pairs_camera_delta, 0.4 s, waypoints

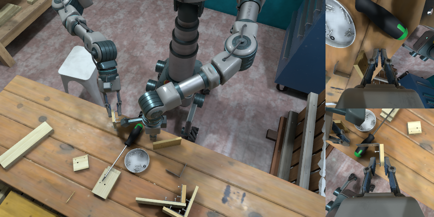R -177 12 851, 8 93 36, -98 14 -15, 21. L -36 102 877, -2 51 86, -4 -86 51, 5. Base. Camera 1574, 2 -51 -86

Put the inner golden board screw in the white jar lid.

R: position x=+0 y=+0 z=+0 grip=-6 | L: position x=+1 y=-8 z=-13 rotation rx=+0.1 ry=+0.0 rz=+0.0 grip=+1 | base forward=+0 left=+0 turn_left=+0.0
